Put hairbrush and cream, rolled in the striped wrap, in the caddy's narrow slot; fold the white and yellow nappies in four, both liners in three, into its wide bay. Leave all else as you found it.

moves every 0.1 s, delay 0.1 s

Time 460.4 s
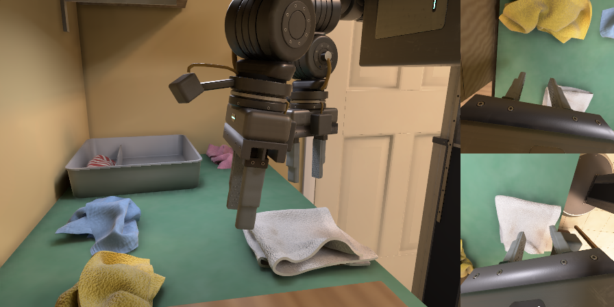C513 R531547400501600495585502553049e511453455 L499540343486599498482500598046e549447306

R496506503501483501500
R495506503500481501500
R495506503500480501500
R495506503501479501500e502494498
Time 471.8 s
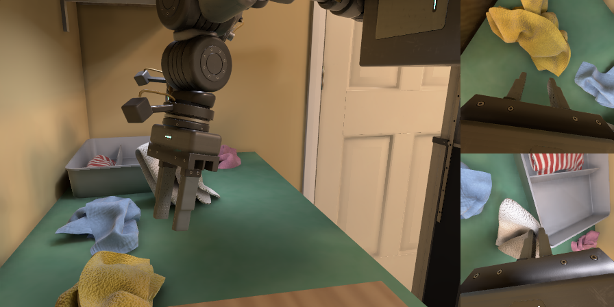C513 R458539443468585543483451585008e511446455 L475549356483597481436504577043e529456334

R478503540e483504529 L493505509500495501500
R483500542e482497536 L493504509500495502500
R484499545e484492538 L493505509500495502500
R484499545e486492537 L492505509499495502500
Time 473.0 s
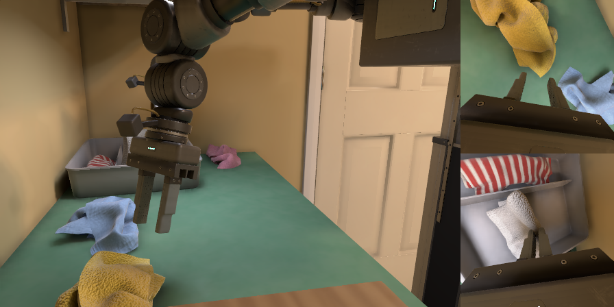C513 R439542493468586540483453587008e498449499 L465556367483595475420501561043e523463354

R492504532497499500500 L494504507500496501500
R494502524498500500500 L495502505500497501500
R497501512e501511518 L498501503500498501500e499503506
R499500505499500500500 L499501500e500500502
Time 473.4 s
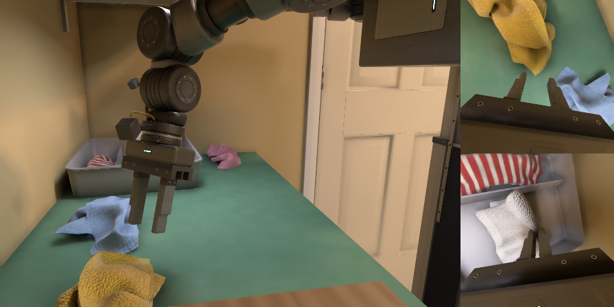C513 R437544503468587537483456588008e498449508 L463557369483595475418501557043e522465358

hold
hold
hold
hold
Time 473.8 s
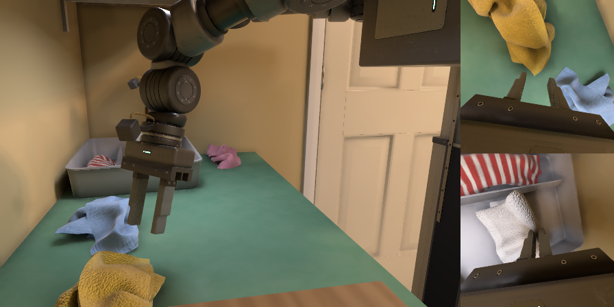C513 R437544503468587537482456588008e498452511 L463557369483595475418500557043e522465359

hold
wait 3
R499504504499500500500
R497509510497500499500
R495515518495499499500e502513519
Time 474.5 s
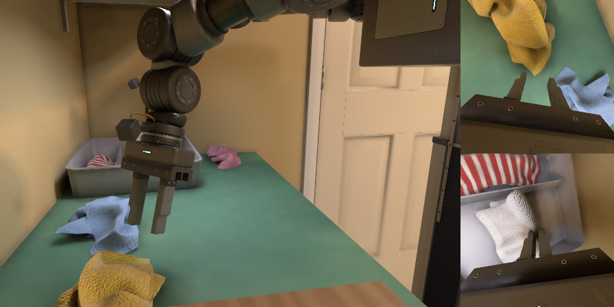C513 R437544504468587537482456588008e498452511 L463557369483595475418500557043e522465359

R493519523494499499500e504517524
R493521525494499499500
R493521526493499499500
R494519524493499499500
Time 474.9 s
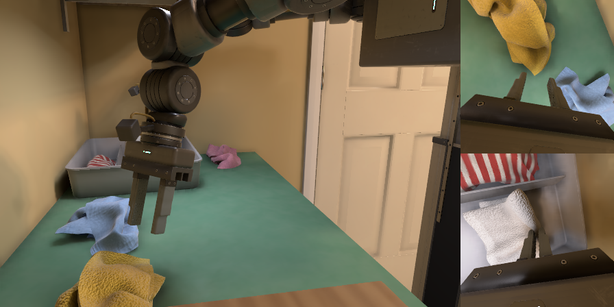C513 R434552513469590530481463591008e500459520 L463557369483595474418500557043e522465359

R495519522493499499500
R495517519494499500500
R495517519494499500500
R495515517493499500500
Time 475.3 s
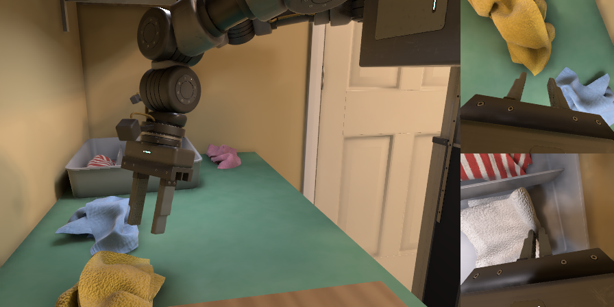C513 R432559521470593522479471594008e502464526 L463557369483595474418500557043e522465359

R496514516493499500500
R497511515494499500500
R497509514495499500500
R497507513496499500500
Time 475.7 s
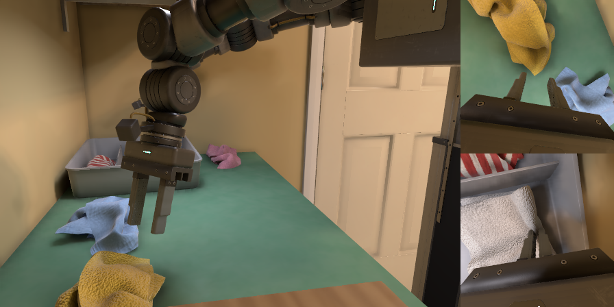C513 R430564527470594514478479595008e503467528 L463557369483595474418500557043e522465359

R497506513496500500500
R498505511497500499500
R499504508
R499502504499499500500
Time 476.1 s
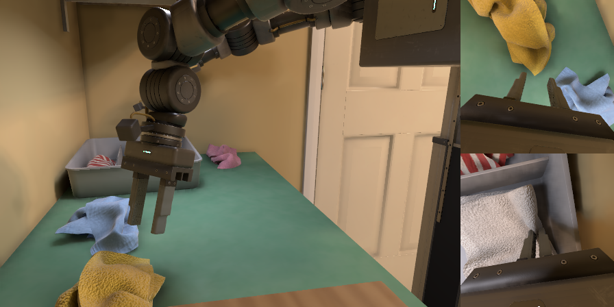C513 R429566532470595509478483596008e504470529 L463557369483595475418500557043e522465359

hold
hold
hold
R500501500500501500510
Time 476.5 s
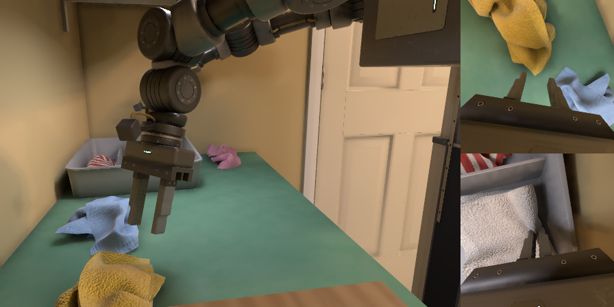C513 R429567532470595508477484596008e504471529 L463557369483595475418500557043e522465359

R501500500500501500513
R501497499
R502494498500500500508
R502490496
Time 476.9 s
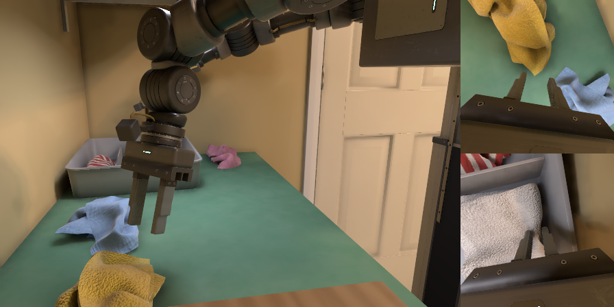C513 R429566532470595508478484596026e504470530 L463557369483595474418500557043e522465359

R503488495
R505482492502500500500
R507477491504500500503
R508472488505501500500
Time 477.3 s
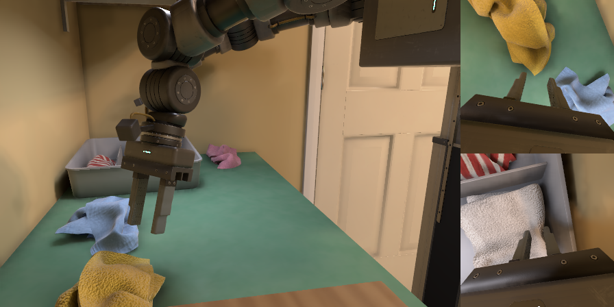C513 R431560530470595511478482596029e505463534 L463557369483595474418500557043e522465359

R509471486505501500500
R511473482504502501500
R515478478503502501500
R518483472502502500500
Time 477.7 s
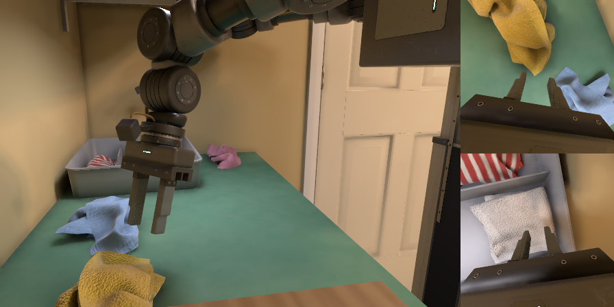C513 R435549523469594517480476595029e504455536 L463557369483595474418500557043e522465359

R520486467502502500500
R522488464502503500500
R522489464
R522489465501503499500e494490484
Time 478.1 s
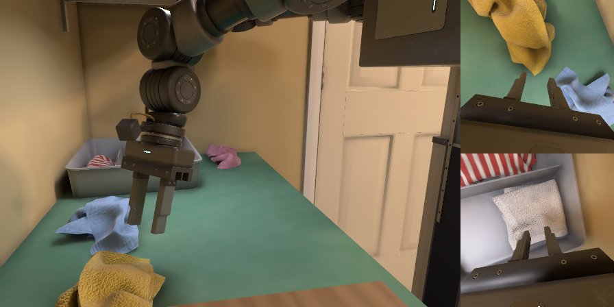C513 R442545512469593520483474595029e504452535 L463557369483595474418500557043e522465359

R521489466501503499500
R518491471
R514494478501502500500
R508496489
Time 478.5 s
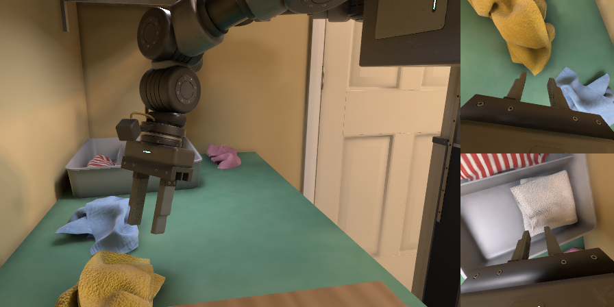C513 R450541500470593521485473595029e502449529 L463557369483595475418500557043e522465359

hold
hold
R500500500
hold
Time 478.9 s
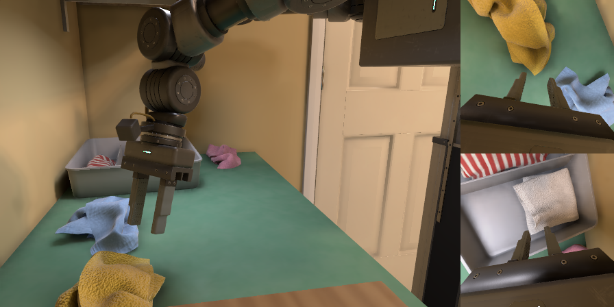C513 R451540498470593522487473595029e501448527 L463557369483595474418500557043e522465359

R503500496499501500500 L500501500
R508500491497504499500 L500504499
R515500484495508499500 L501508499500501500500
R522499477492512499500e498495494 L501512499
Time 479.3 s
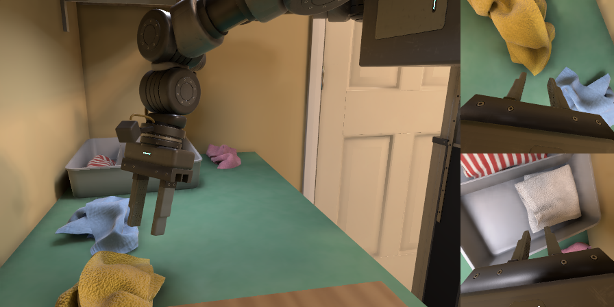C513 R454540495472594521491476597029e501449527 L463559369483595475418500557043e522466359

R526499471491515499500e498492491 L501514499500502500500
R528498470490516498500e498493492 L500515499
R528499470490516498497e498497492 L500515499
R528498470490516498497 L500514499500501500500
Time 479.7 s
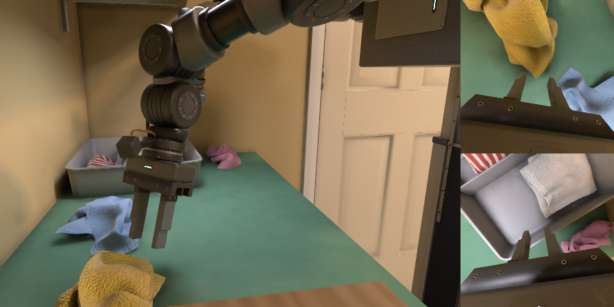C513 R464540483477596514511489599027e500446524 L463564368482595475419500558043e523469361

R527499470490516498500e498499491 L500515499500502500500
R527499470490516498500e498496490 L500515498500502501500
R527499470490516497500e499496493 L500514499
R527500472491515495500e499502495 L501511499500501500500
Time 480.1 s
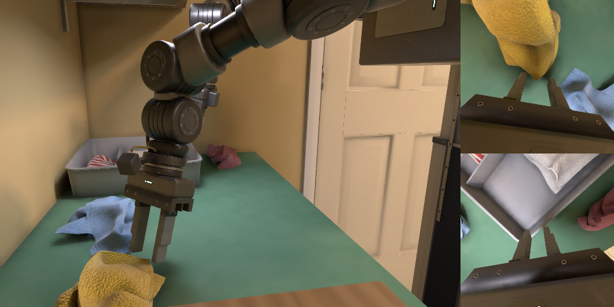C513 R473539473481598506530499596026e500445522 L464570368482595475420500560043e524472362

R526501473491515493500e499506495 L500506499500501500500
R525500473491515492500 L499501500
R526502474491514492497
R526501474491514492497
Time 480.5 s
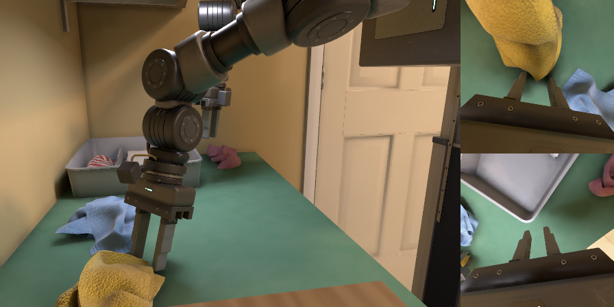C513 R483540463490599498549507587026e500447519 L463572368481595476421500561043e524475362

R525500474490514492500
R525501474490514492500
R525501474490514492500
R525501474491514492500
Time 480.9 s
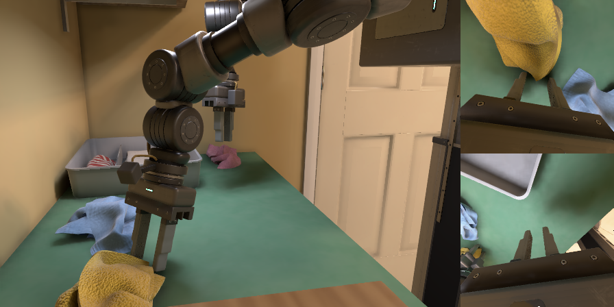C513 R495540451500599484567512573023e500453519 L463572368481595475421500561043e524475362

R522500477492513493500
R518500481493511494500
R512500487495507496500
hold
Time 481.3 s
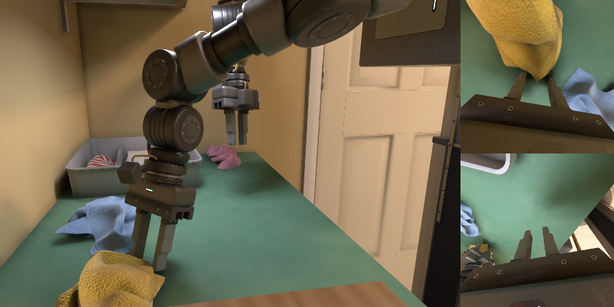C513 R501540444505597476577512562023e500456519 L463572368481595475421500561043e524475362

hold
hold
L500500500500500500495
hold
L500500500
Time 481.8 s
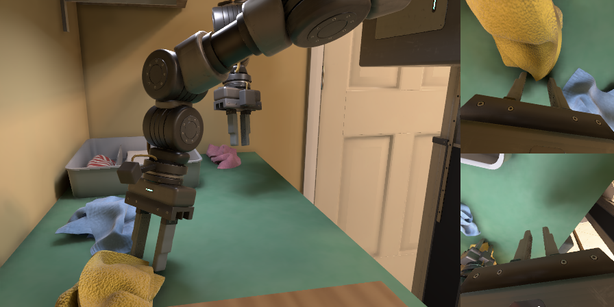C513 R502540443505596474578512561023e500457520 L463572368481595475421500561038e524475362

hold
L500500500500500500491
hold
L500500499500500500492
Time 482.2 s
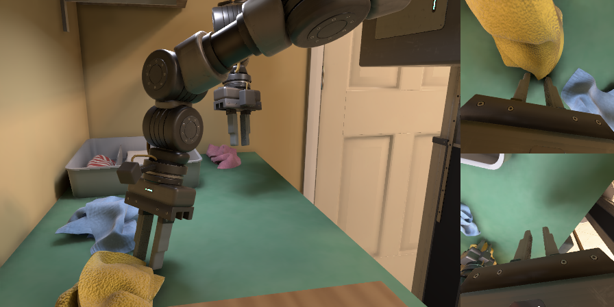C513 R502540443505596474578512561023e500457520 L463572368481595475421500561029e524475362

hold
hold
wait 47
L500500500500500500492
hold
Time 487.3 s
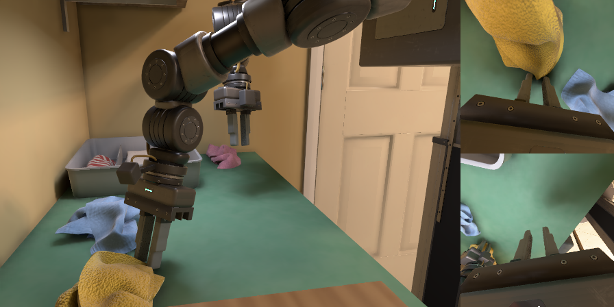C513 R502540443505596474578512561023e500457520 L463572367481595475421500561021e524475362

hold
L500500500500500500497
hold
hold
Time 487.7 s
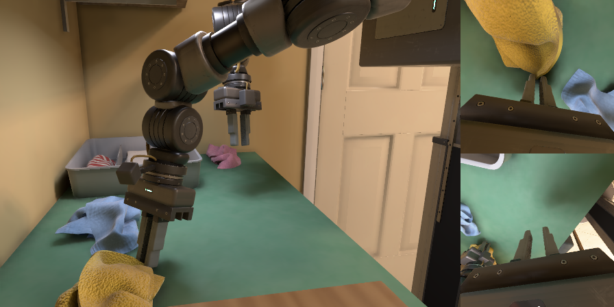C513 R502540443505596474578512561023e500457520 L463572367481595475421500561010e524475363

L500500500500500500497
hold
L500500500500500500497
hold
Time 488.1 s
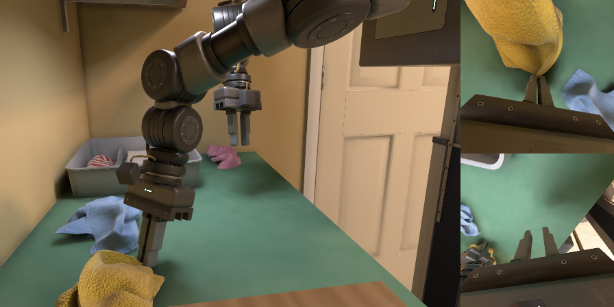C513 R502540443505596474578512561023e500457520 L463572367481595475421500561003e524475363

hold
hold
L500499499
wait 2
L500500500
hold
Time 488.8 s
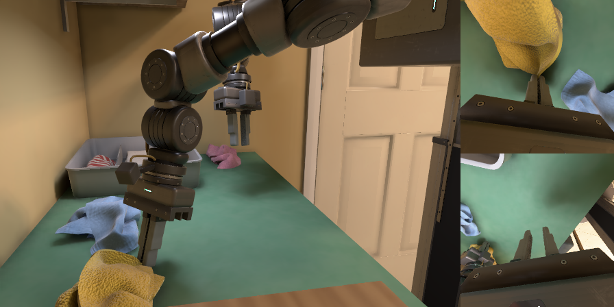C513 R502540443505596474578512561023e500457520 L463572367481595475421500561003e524475363

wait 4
R501500499 L503495499
R503501498499501499500 L507489499501501501500
R505502497497502497500 L511480497501502501500
R506502497497503497500 L514475496501502501500
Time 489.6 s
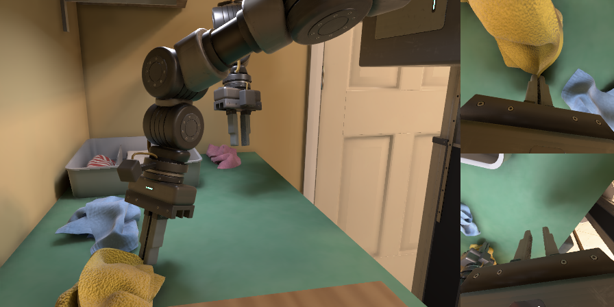C513 R502541443505596474579512561023e500458520 L464570367481595476421500561003e524473359

R506502497496503497500 L517472496501503501500
R506502496496502497500 L521472498502503500500
R506502496496502496500 L527472500502504499500
R506502496497502496500 L532472502503505499500
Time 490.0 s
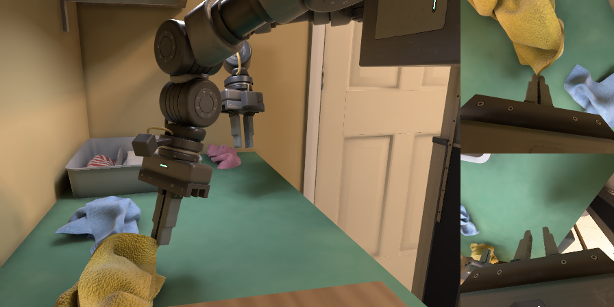C513 R505541442509595469581512557023e501461522 L470560366478595478423497564003e525465346

R506502497497503496500 L536472503503507498500
R506502496496503496500 L538473504503507498500e509472473
R506502496496503497500 L538472505503507498500e508466477
R506503497496502497500e502506504 L538471506503507497500e508463482
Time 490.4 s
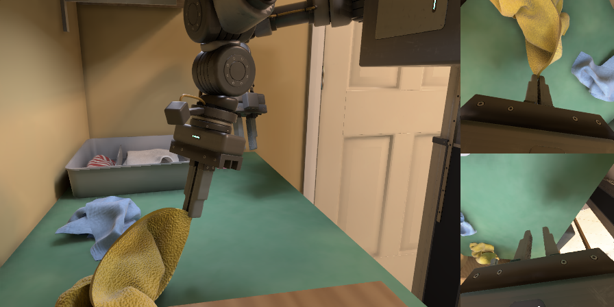C513 R507542440512593464584510554023e502463524 L483549367478596483429496570003e529457333

R506502497496502497500e502504505 L537470508504507496500e508465485
R506502497496502496500 L535468509504507495500e508467488
R506502496496503496500 L534465512504508495500e508464491
R505502496497503496500 L533464513504508495500e508462495
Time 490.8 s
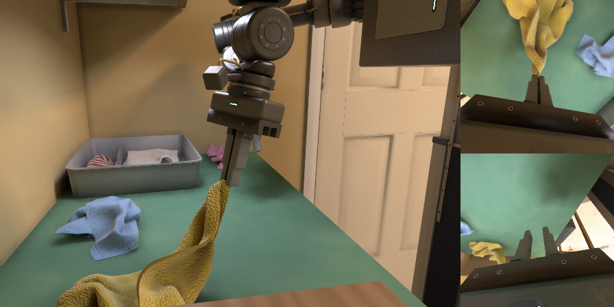C513 R509543439515590459586508551023e503465526 L498538370480597490435494576003e532443327

R506502496497503497500 L533464514504508495500e509463496
R506502497496502497500 L533464515504508495500
R506502497496502497500 L532464514504508495500
R506502496496503496500 L531462514504508495500
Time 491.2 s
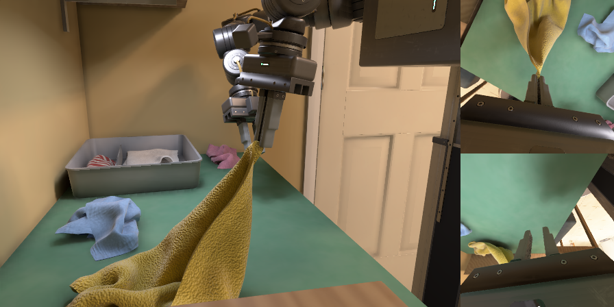C513 R511544437518587455588507548023e504468528 L510524375484599497443494582003e536430325

R506502496497503496500 L527461514505508495500
R506502496496503496500 L523459513505508496500
R505502496496502497500 L518457513506508497500
R505502496496502497500 L516456513506508498500
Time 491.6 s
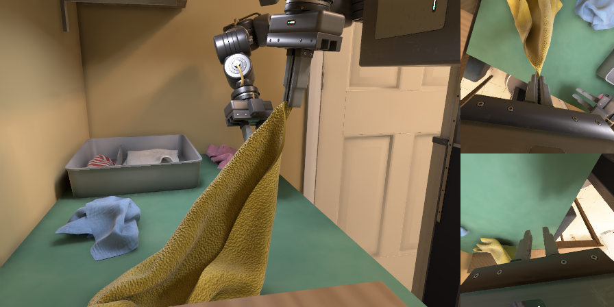C513 R514545436521583449590504544023e505473531 L522507380490599505453491588002e543417321

R506502497497502497500 L515455513506507498500e520472493
R506502497497503496500 L515456512506507498500e521473493
R506502497496503496500 L515455512506508498500e522475492
R505502496496503497500 L514457512506508498500e521479492
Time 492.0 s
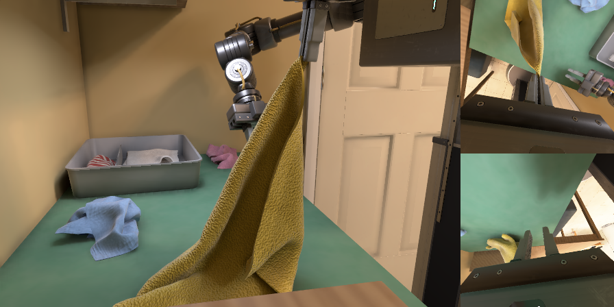C513 R516546434523581445591502541023e506475532 L527492385492599512460486591002e549409319

R505502496497502497500 L512464510505506498500
R503501497498501498500 L509474507504504499500
R502500499 L505486504
hold
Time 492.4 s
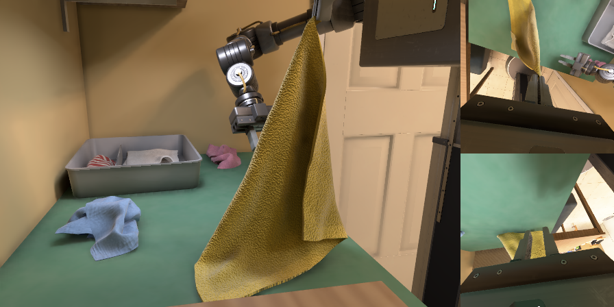C513 R517546433524577441592500538023e508478533 L532477388496598520468480592002e556402316

hold
L499500500500501500500
hold
L500499500
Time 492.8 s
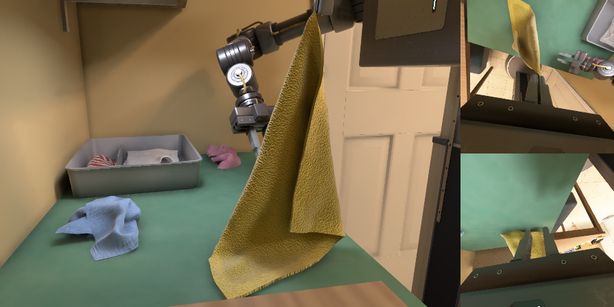C513 R518546433524577441592500538023e508478534 L532476389496598520468479593002e556402316

hold
hold
hold
hold
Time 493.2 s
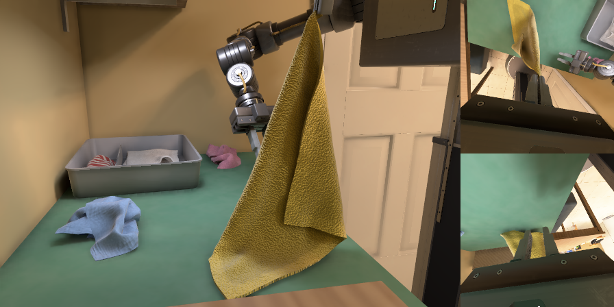C513 R518546433524577441592500538023e508478534 L532476389496598520469479593002e556402316

hold
hold
hold
hold
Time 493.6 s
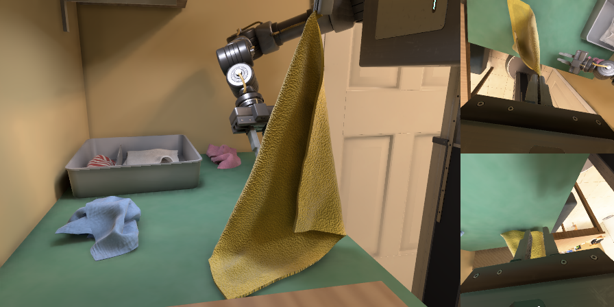C513 R518546433524577441592500538023e508478534 L532476389496598520469480593002e556402316

hold
hold
hold
hold
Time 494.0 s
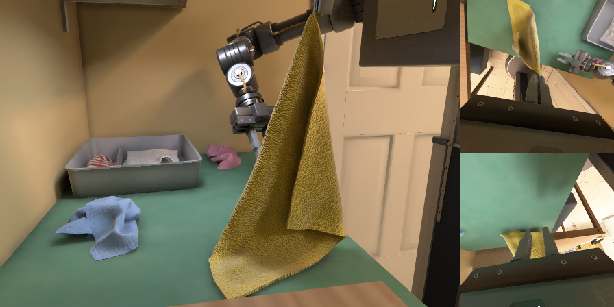C513 R518546433524577441592500538023e508478534 L532476389496598520469480593002e556402316

hold
hold
hold
hold
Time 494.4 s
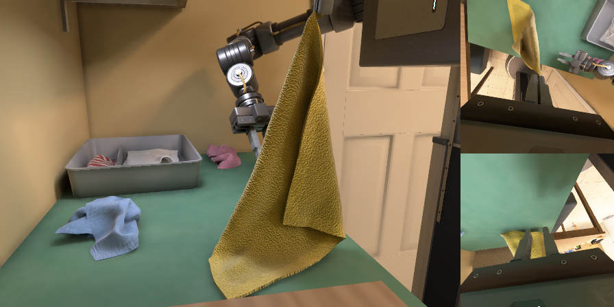C513 R518546433524577441592500538023e508478534 L532476389496598520469480593002e556402316

hold
hold
hold
hold
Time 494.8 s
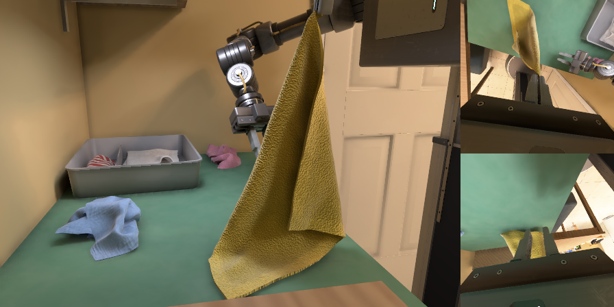C513 R518546433525577441592500538023e508478534 L532476389496598520469480593002e556402316

hold
hold
hold
hold
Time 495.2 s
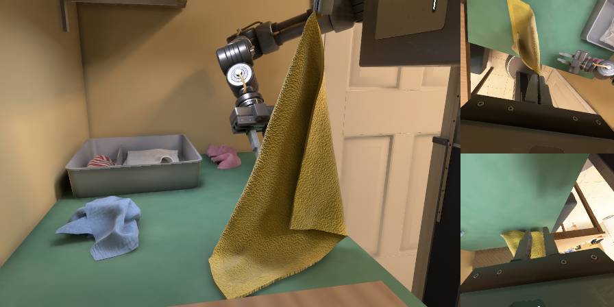C513 R518546433525577441592500538023e508478534 L532476389496598520469480593002e556402316

hold
hold
hold
hold
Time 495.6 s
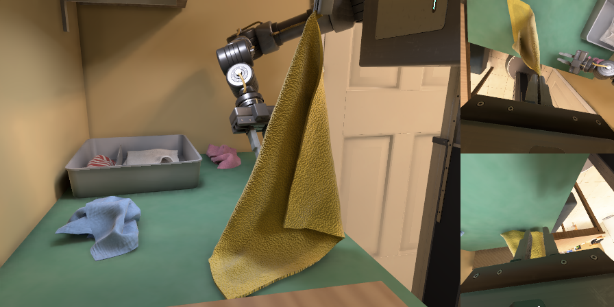C513 R518546433524577441592500538023e508478534 L532476389496598520469480593002e556402316

hold
hold
hold
hold
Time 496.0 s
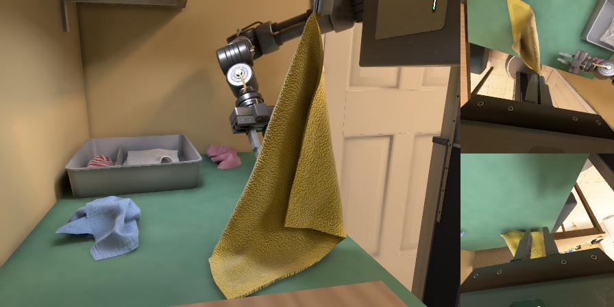C513 R518546433524577441592500538023e508478534 L532476389496598520469480593002e556402316

hold
hold
hold
hold
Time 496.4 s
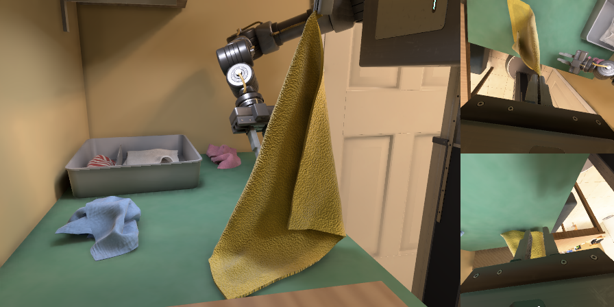C513 R518546433525577441592500538023e508478534 L532476389496598520469480593002e556402316

R505502495499504499500
R510504490499509499500
R517506484499514498500
R521507479499517498503
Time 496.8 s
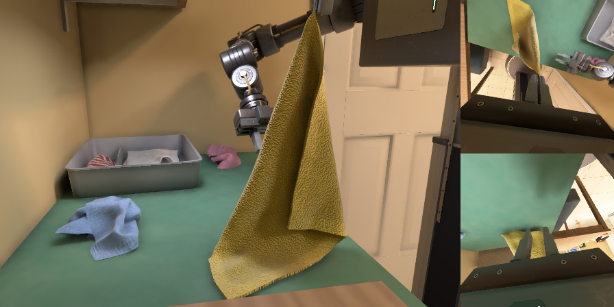C513 R521548430519576438596499529023e509482533 L532476389496598520469480593002e556402316

R524508477499519498500
R524508476499520498500
R524508476499521497500
R523508477499521497500
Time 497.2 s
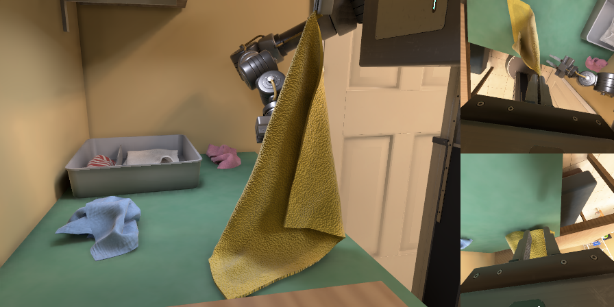C513 R529551422507575434600496507026e512490530 L532476389496598520469480593002e556402316

R524509477499520497500e509527474
R524509477499520498500
R524509478499520498503
R524509478499520498500
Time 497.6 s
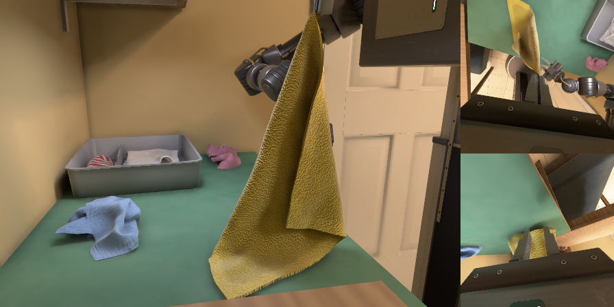C513 R539554412490574434597492476026e517504517 L532476389496598520469480593002e556402316

R524508478499520498500
R523508479499519498500
R519507483499517498500e521524473
R514506488500513498500
